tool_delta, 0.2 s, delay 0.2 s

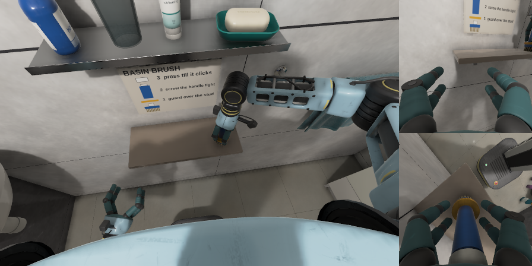R 92 545 324, -1 100 -2, -48 -3 -88, 53, tips 18 -34 131, 19 35 131, -19 34 131, -19 -33 131. L -254 627 132, 12 0 99, 99 0 -12, 76, tips 19 46 131, 19 -46 132, -19 -46 131, -19 46 131. Base. Camera 1504, 0 86 51, 100 0 0

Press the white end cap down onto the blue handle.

R500500509t500500500i500500500m500500500r500500500 L500500500500500500499t500500500i500500500m500500500r500501500 B500500500
